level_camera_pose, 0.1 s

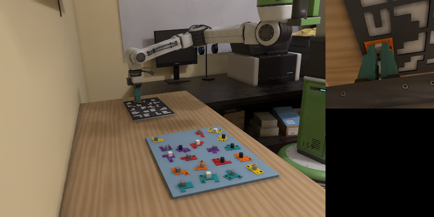R -155 377 1320, 0 100 0, 30 0 -95, 11. Base. Camera 404, -2 32 95, 100 6 0
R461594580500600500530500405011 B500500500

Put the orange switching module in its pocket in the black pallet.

R461594580500600499529499404021
